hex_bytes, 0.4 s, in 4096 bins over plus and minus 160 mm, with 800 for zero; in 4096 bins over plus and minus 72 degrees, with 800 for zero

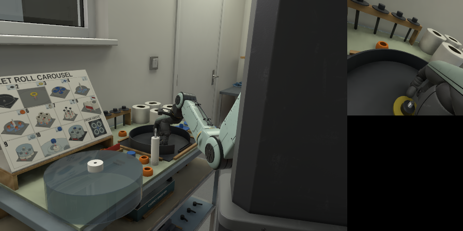R -45 455 1138, -17 98 -5, -41 -3 91, 28, tips 22 24 129, 23 87 131, 8 54 75, -14 51 68. Base. Camera 1342, 1 27 96, 100 -5 0

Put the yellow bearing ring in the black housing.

8028097FD800800800AD47CE7A884180081D800800800800800800800800800800
